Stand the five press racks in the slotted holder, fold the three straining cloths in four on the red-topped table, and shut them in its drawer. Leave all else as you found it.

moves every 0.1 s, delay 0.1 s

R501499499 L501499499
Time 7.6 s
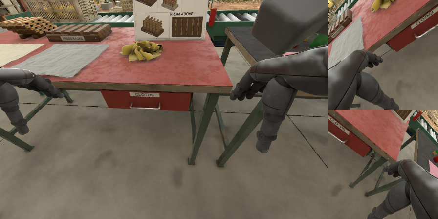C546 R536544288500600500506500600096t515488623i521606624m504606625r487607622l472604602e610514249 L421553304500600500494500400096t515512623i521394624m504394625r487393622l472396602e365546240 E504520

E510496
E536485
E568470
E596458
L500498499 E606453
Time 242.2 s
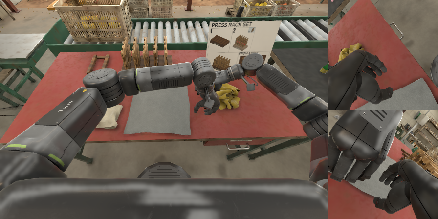C558 R547622350474597499404474508036t515521624i521572625m504573625r487573622l472574609e614579282 L540622323474597500403474499036t515479624i521428625m504428625r487427622l473425609e452572315 E500557

hold
R498499500500503499500t500496500i500504500m500504500r500504500l500505500 L491499501501497499500t500504500i500496500m500496500r500496500l499496500e490496502
R497499501499507497500t500491500i500510500m500510500r500509500l500510500 L481499503501493498500t500509500i500491500m500490500r500490500l499490500e477497503
R495499501499511495500t500487500i500513500m500513500r500513500l500513500 L469500506501489496500t500513500i500487500m500487500r500487500l500487500e464501502
R494499502499513494500 L462501507502487495500m500490500l500490500e456505499
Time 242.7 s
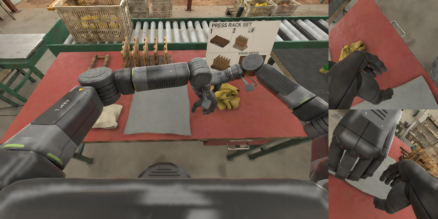C558 R546622350476597499404476512044t515518624i521576625m504576625r487577622l472579609e614579281 L537622324475597500403475495043t515482624i521424625m504424625r487423622l472421609e448571315 E500557

R494499503499515493500l500505500 L458501508502485495500
R493499503498515493500 L458501508502484495500
R493500502498515493500 L460502508502484495500t500501500
R493501501499515493500 L461502508502485495500
R493500501499515493500 L462502509502485495500
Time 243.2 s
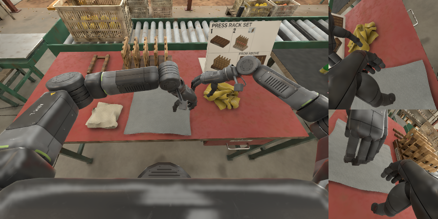C558 R544623352488599501408488536063t515508624i521586625m504586625r487587622l472589609e616576281 L518623329485599498406485469063t515492624i521414625m504414625r487414622l472411609e425575313 E500557

R493500501499515493500 L462503510502485495500
R492501500498515494500 L463503510502485495500
R492501500499516495500 L463503509502485495500
R492501499499516497500 L465503509502485495500e466503480
R491501499500517499500 L465504509502484495500e469502480
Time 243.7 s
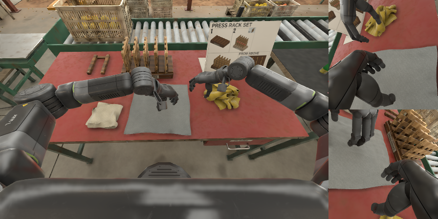C558 R542624353499600500420499560063t515508624i521586625m504586625r487587622l472589609e616574283 L500625334495600498417495444064t515493624i521414625m504414625r487414622l472411609e405578304 E500557

R490502498500517500500 L466503510502484497500
R489503498500517500500 L466503511501484498500
R489504498500516500500 L465503513500484499500
R489504498500516500500 L463504514500484500500
R489505498500517500500e491507506 L463504515500484501500
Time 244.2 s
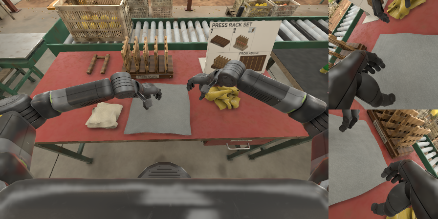C558 R537625352500600500441500581063t515508624i521586625m504586625r487587622l472589609e613577285 L482627340501600500436500423064t515493624i521414625m504414625r487414622l472411609e392578294 E500557

R489505498500517500500 L463504515500483501500
R489506499500517500500 L465504514500483500500
R490507499500517500500 L467506513500483500500
R491508498501517500500 L471507512500484500500
R493509498500517500500 L476507511501484500500
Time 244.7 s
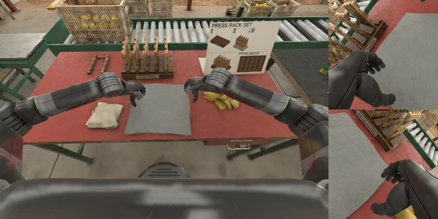C558 R532629352500600500468500595063t515508624i521586625m504586625r487587622l472589609e608582288 L464630348500600500461500408064t515493624i521414625m504414625r487414622l472411609e385578287 E500557

R495510499500516500500 L482508508501484500500e499503497
R497512499500516500500 L487511505500484501500
R498519499500514500500 L493518502500486501500
R499526499500511500500 L498525500500489500500
R500528499500508499500 L500527499500492500500
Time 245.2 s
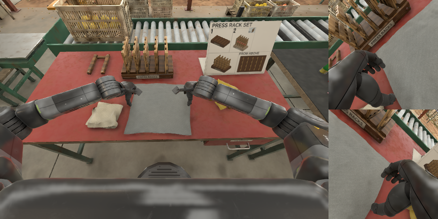C558 R529635352499600500496500600063t515508624i521586625m504586625r487587622l472589609e601590289 L455636352500600500488500401064t515493624i521414625m504414625r487414622l472411609e385581286 E500557

R500524498500505499500 L501524499500495500500
R501514498 L501514499
hold
hold
R500499499
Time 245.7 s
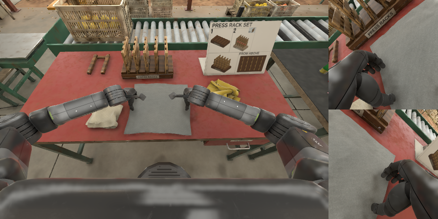C558 R529645352500600500504500600063t515508624i521586625m504586625r487587622l472589609e598595288 L455646352500600500496500400064t515493624i521414625m504414625r487414622l472411609e388586285 E500557

hold
hold
hold
R501499500 L501498500
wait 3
R501499499l500499500
R501500499 L500501499
R500502499 L500502499
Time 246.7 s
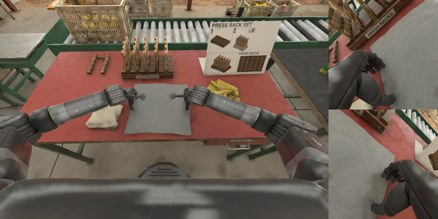C558 R530645352500600500504500600063t515508624i521586625m504586625r487587622l472588609e598595288 L455645353500600500496500400064t515493624i521414625m504414625r487414622l472411609e388586285 E500557

R500503499 L500503499
R500504499 L501503499
R500504499 L501503499
R500503499 L500503499
R500503499 L500503499
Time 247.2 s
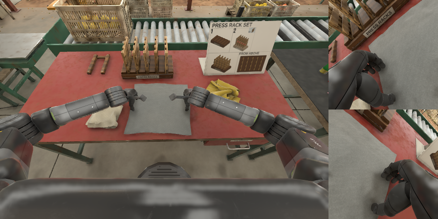C558 R530648352500600500503500600063t515507624i521586625m504586625r487587622l472588609e598595287 L456647352500600500496500400064t515493624i521414625m504414625r487414622l472411609e388587285 E500557

R501503499 L500503499
R501503499 L500503499
R501503499 L500503499
R500504499 L500504499
R500505499 L500504499
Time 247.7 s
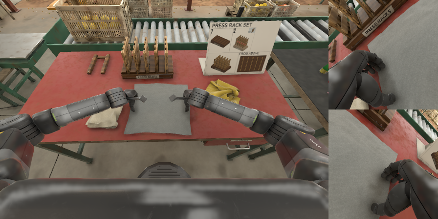C558 R530649352500600500503500600063t515507624i521586625m504586625r487587622l472588609e597596287 L456649353500600500496500400064t515493624i521414625m504414625r487414622l472411609e389588285 E500557

Lt500499500
R501504499m500500501
Rt501501500 L500504499
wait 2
R500503499t500503500i500498500m500498501r500498500l500498500 Lt500496500i500503500m500502500r500502500l500503500
Rt501509500i500495500r500493500l500494500 Lt501491500i500505500r500506500l500507500
R500504499t501517499i500491500m500496500 Lt501482499i500509500m500504500
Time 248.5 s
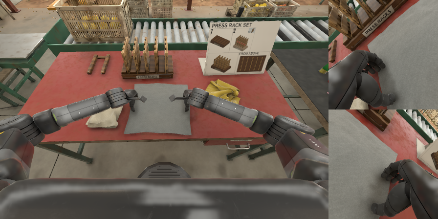C558 R530649353500600501503499600062t515508624i521585625m504585625r487586622l472587609e597596287 L456649353500600501496501400063t515492624i521415625m504415625r487414622l472413609e389588285 E500557

Rt501520498i500490499m500494499r500494499l500495500 Lt502477498i500512500m500506500r500506500l500505500
Rt501517498i500491499m500493499r500495499l500496500 Lt501480497i500511499m500507500r500505500l500504500
Rt500509499i500494500m500493500r500494500l500494500 Lt501490498i500509499m500507500r500507500l500507500
R501503499t500502500r500494500l500494500 Lt500498500m500506500r500507500l500507500
Rt500496501i500499501m500498501r500498500l500498500 Lt500504501i500502500m500502500r500504500l500503500
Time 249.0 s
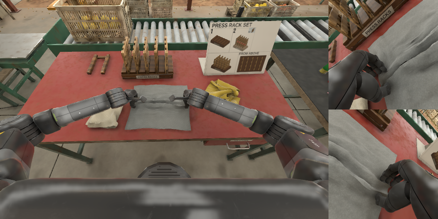C558 R529649353500600501503499600031t516529622i521573625m504577624r487575622l472577609e597596287 L456649353501600501496501400028t516469622i521428624m504424624r487424622l473423609e389588285 E500557

R501504498t499491502i500503501m500501501r500502500l500503500 Lt499511502i500496501m500498501r500498500l500497500
Rt499488502i500505501m500502501r500505500l500505500 Lt499514502i500493501m500496501r500494500l500494500
Rt499488501i500506500 Lt499514502i500493501m500496501
Rt500489501i500506500m500502501r500503500 Lt500512502i500493501m500496501
R501504499t500490501 Lt500510501l500499500
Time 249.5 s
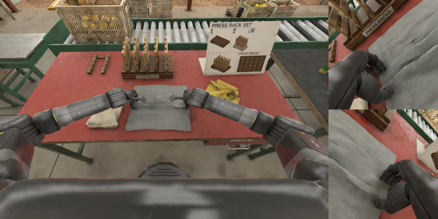C558 R530649353500600501503499600043t515519624i521577625m504577625r487578621l472580609e597596287 L456649353501600501496501400043t515481624i521423625m504423625r487422622l473420609e389588285 E500557

Ri500503500m500502501 Lt500509500
Rt500499500i500498500m500499500r500498500l500498500 L499504498t500501500i500502500m500502500r500502500l500502500
Rt501506499r500494500l500495500 Lt500491499i500503499m500501500r500505500l500505500
Rt501516497i500492499m500497499 Lt501479497i500509499m500504499
Rt502526495i500489498m500494499 Lt502469493i500514498m500507499
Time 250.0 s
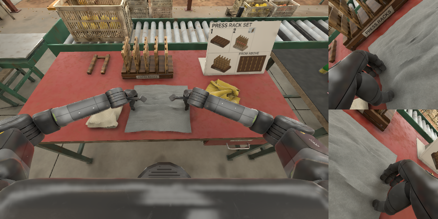C558 R530649353500600500503500600046t515516624i521578625m504577625r487575622l472577609e597596287 L456649353501600500496501400046t515484624i521423625m504423625r487424622l473423609e389588285 E500557

Rt502530492i499485498m500492499r500498500l500498500 Lt503467489i500517496m500509498r500502500l500502500
Rt502523493i499486498m500491499r500497500l500496500 Lt502480494i500513498m500508499r500505500l500505500
Rt501508498i500492499r500494500l500494500 L500503498t500497500i500506499m500505500r500507500l500507500
R501503498t499496503i500498500m500496501r500493500l500493500 Lt498528509i500489503m500495503r500500499l500499500
R501503498t499491505i500501501r500493500l501493500 L500503498t497534508i500484503m500492503r500496499l500496500
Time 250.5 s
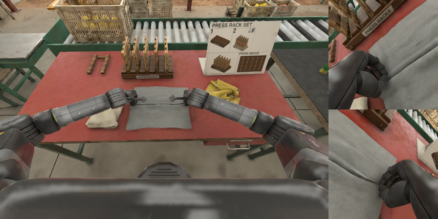C558 R530650352500600500503500600002t517547617i521562623m504566623r487569622l472571609e597596287 L456650353501600501496501400001t517453617i521439623m504434623r487431622l473429609e389588285 E500557

R500499499500500500500t499492504r500495500 L500499500500500500500t498524505i500483503m500490503
Rt499496502i500500501m500499501r500496500l500496500 Lt500513502i501485502m499491503
Rt500499501m500498501r500497500l500497500 Lt500508501m499493502
Ri500498500 Lt500505501
Rt500501500i500498500m500498500r500498500l500498500 Li500499500
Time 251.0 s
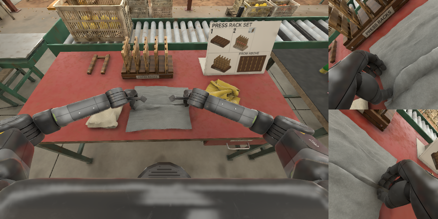C558 R529649352500600501503499600008t516540622i521562624m504563624r487562622l472563609e597596287 L456649353501600501496501400042t515480624i521420626m504426626r487426621l473425609e389588285 E500557

Rt499499500r500498500l500498500 Li500501500
R500500500t500503500i500497500m500498500r500498500 L500501499i500505500
R500495500t501516493i500490497m500494498 L500497499t501503500i500506500
R500489500t504530484i500483493m500490497r500499500l500499500 L500490499i500506500
R500481501t504531481i499482492m500489496r500498500l500498500 L500482501t501500500
R501476502 L500476502t500497500m501503499
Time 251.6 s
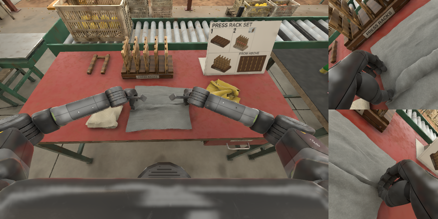C558 R529647352500600500503500600000t517545620i521558624m504558624r487559622l472561609e597596287 L456647353501600500496501400044t515483625i521426626m503422627r487426621l473424609e389588285 E500557

R500474503i499480492m500490496r500497500l500497500 L501474502499500501500m501504499
R500474504499500500500t506530481i501479491m501490496 L501474503
R499474504t506531481i501478491m501490496r500498500l500498500 L502474504m500502499
R500475505m501489495r500498500l500498500 L501475505
R500475506i501477490e500488509 L501475506
